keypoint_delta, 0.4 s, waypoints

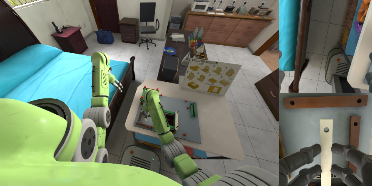R 68 709 302, 0 100 1, -96 0 28, 12, tips 18 -12 146, 18 16 146, -18 15 146, -18 -13 146. L -213 562 443, 0 100 0, 100 0 -9, 126, tips 18 74 147, 18 -74 147, -18 -74 147, -18 74 147. Base. Camera 776, 0 81 58, 100 0 0

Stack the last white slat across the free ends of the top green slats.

R542425479488500501510501494t500510496i500486494m500487495r500514494 L500500500 B500500500
